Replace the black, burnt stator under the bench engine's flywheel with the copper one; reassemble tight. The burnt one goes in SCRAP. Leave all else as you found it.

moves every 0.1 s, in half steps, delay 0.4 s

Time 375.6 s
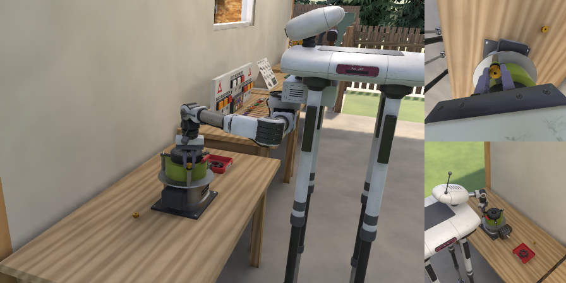C520 R483658617500600500400500504023e552597557

R503500499498622499500
R503500499498622499500
R503500499498622499500
R503500499498622499500
R503500499497622501500
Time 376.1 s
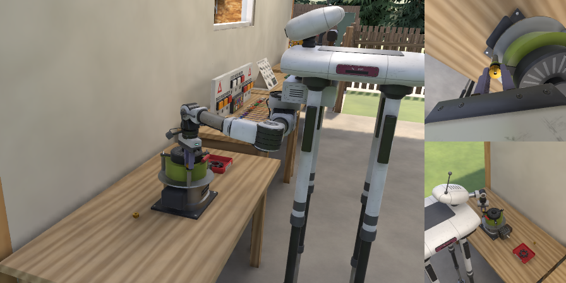C520 R482658617500600501457499590023e552601557

R503500499497622501500
R503500499496622501500
R501500498496622501500
R501500496497622501500e497516501
R501500496497622501500
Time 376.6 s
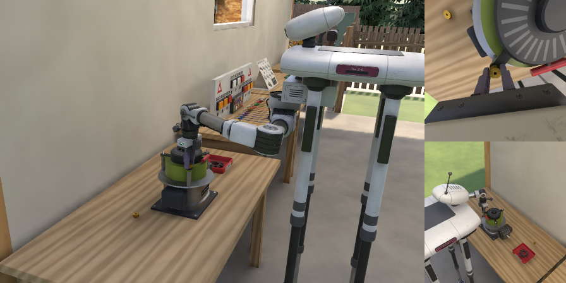C520 R482658617500600501562499579023e551605557

R501500496497622501500
R501500498497622501500
R501500498497622501500
R501500498497622501500
R501500498497620501500
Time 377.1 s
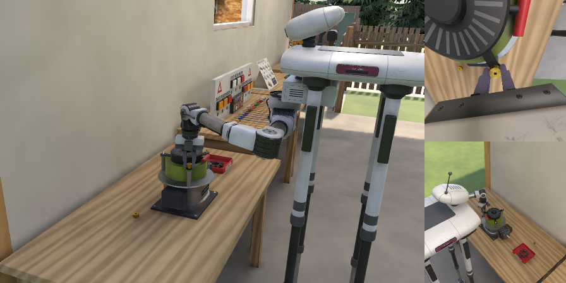C520 R483658617500600501598500479023e551608557

R501500498497620501500
R499500497497620501500e500508500
R499500497497608501500
R501500498497588501510
R501500498497552501500
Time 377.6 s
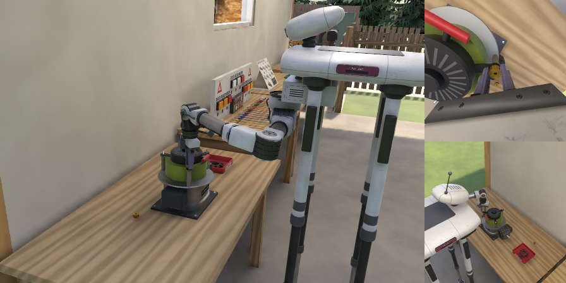C520 R483658617500600501526501403023e551609557

hold
hold
hold
hold
R500500500500494500500
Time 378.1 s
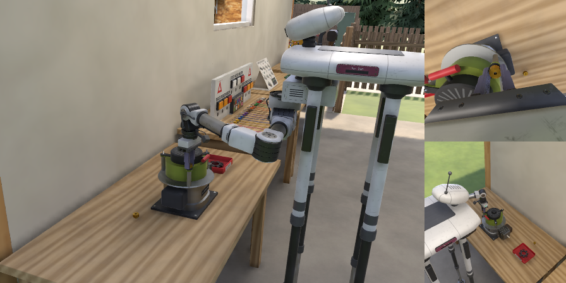C520 R483658617500600501453501412023e551611557

R500500500500466500500
R500500500500432500500
R499500502500404500500e498498499
R500500500502388501500
R500498500502380501500
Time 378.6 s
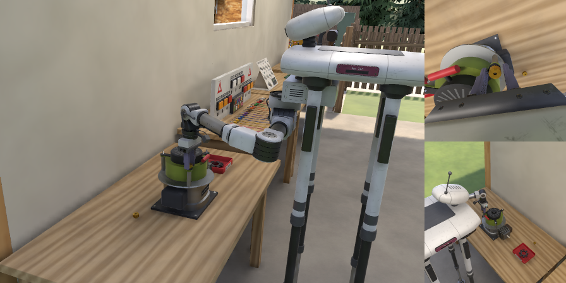C520 R483658617500600500457500410033e551611557

R500498500500378500500e498496499
R500500500500378500500
R498502499502378501500
R500500500502378501500
R500500500500378500500
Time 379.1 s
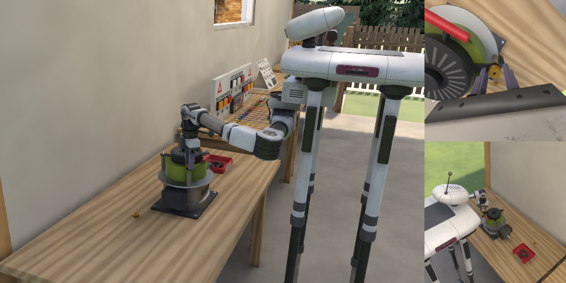C520 R483658617500600500548500412033e551609557

R500500500500380500500
R500500500502380501500
R500500500502378501500e505496497
R500500500500378500500
R499500502500378500500
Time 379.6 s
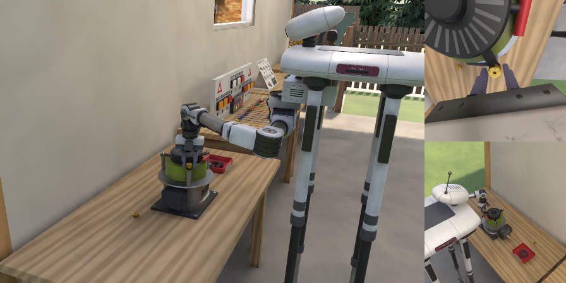C520 R483658617500600500600500504033e551607557

R499500502499378502500
R500500500499378502500
R501500498502378501500e504494499
R500500500502378501500
R500500500502380501500
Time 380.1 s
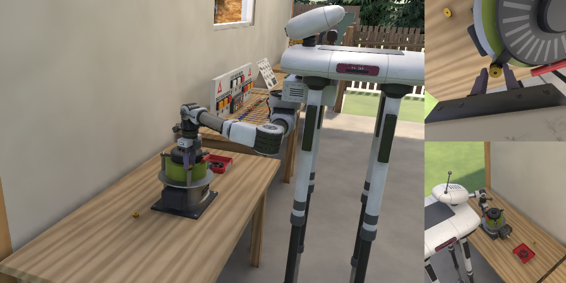C520 R483658617500600500541500591033e551604557

R500500500500380500500
R502500501500378500500e499488502
R499500502500378500500
R500500500502380501500
R500500500500394500500
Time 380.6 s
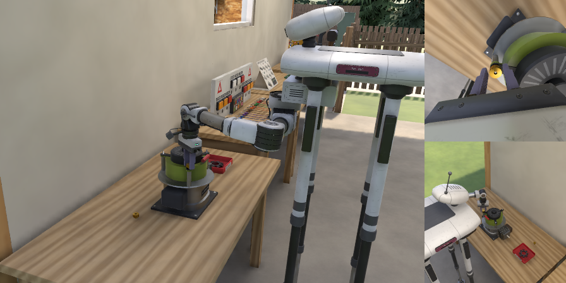C520 R483658617500600500437500578033e552601557

R500500500500412500479
R500500500500448500500
R500500500500480500500
R500500500
hold
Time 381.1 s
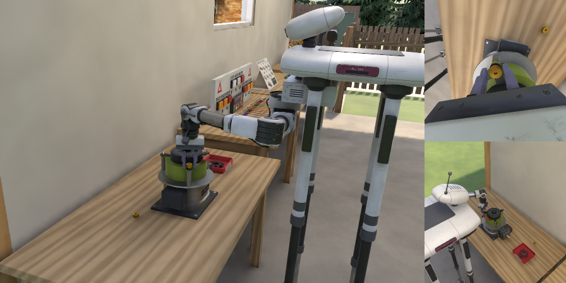C520 R483658617500600500401500486033e552597557

hold
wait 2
R500500500500536500500e501516496
R500500500500572500500
R500500500500598500500
R500500500500612500500
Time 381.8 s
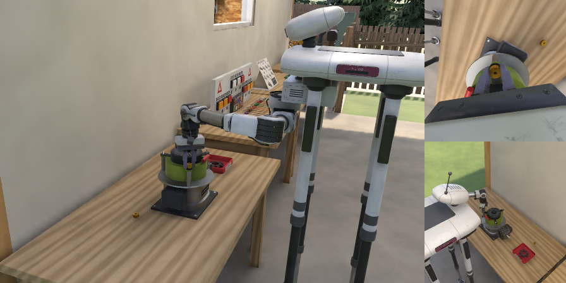C520 R483658617500600500404500470023e552595558

R500500500498620499500
R501500498498622499500
R501500498498622499500
R503500499498622499500
R503500499498622499500e498516499
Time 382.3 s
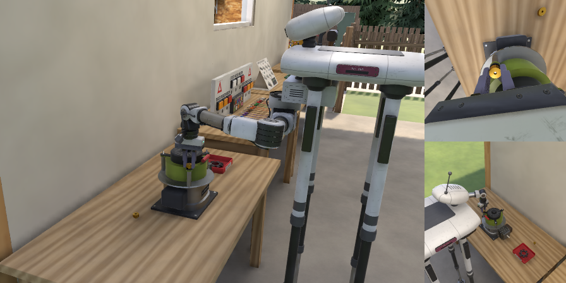C520 R483658617500600500406500535023e552599557

R503500499498622499500
R501500498498622499500
R501500498497622501500
R501500498497622501500
R501500498497622501500
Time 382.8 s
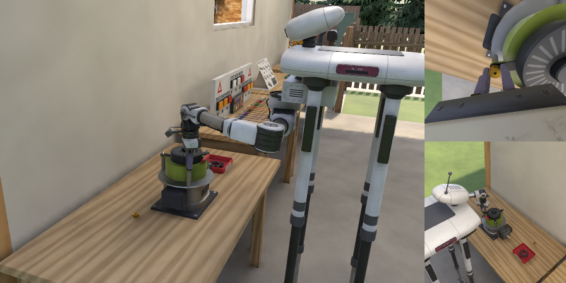C520 R482658617500600501489499599023e552603557

R501500498497620501500
R501500498497620501500e501512498
R501500498497622501500
R501500498497622501500
R501500498497622501500
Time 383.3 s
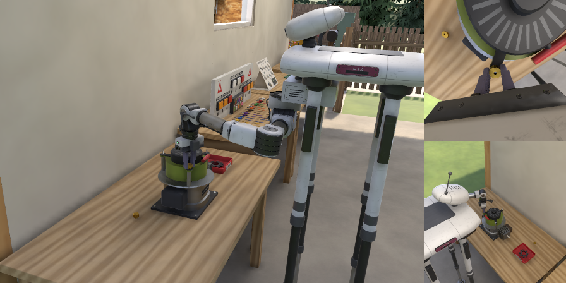C520 R483658617501600501584499554023e551606557

R501500498497622501500e500512500
R501500498497622501500
R501500498497622501500
R501500498497622501500
R501500498499620502500
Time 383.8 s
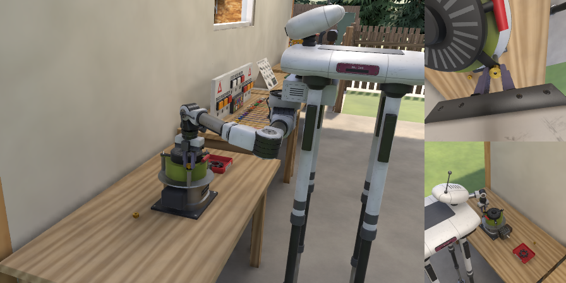C520 R483658617501600501586500449023e551608557

R501500498499606502500
R501500498497588501510
R501500498497552501500
R501500498499520502500
hold
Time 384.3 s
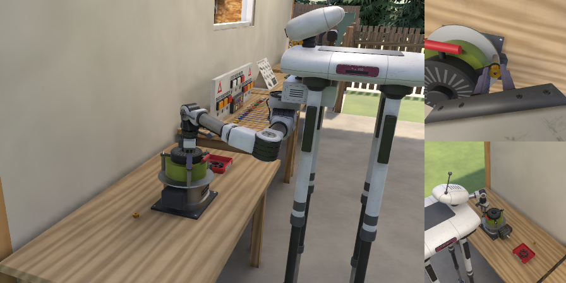C520 R483658617501600500493501400023e551610557

hold
hold
R500500500500494500500
R500500500500466500500
R500500500500436500500
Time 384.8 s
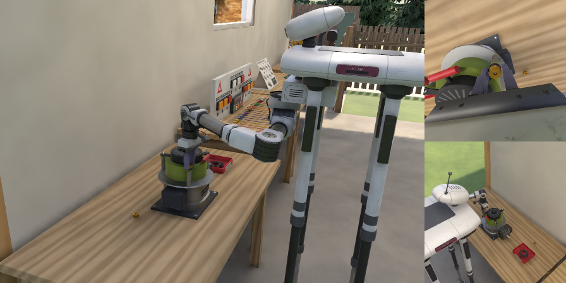C520 R483658617500600500453500412033e551611557

R499500502500410500500e495500503
R499500502500394500500
R500500500502386501500
R501500498502384501500
R500498500502386501500
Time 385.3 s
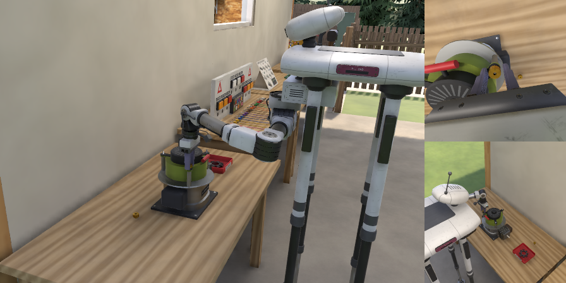C520 R483658617500600500475500403033e551610557

R500500500500386500500
R500500500500386500500e497498501
R500500500502386501500
R500500500501386503500
R500500500500384500500
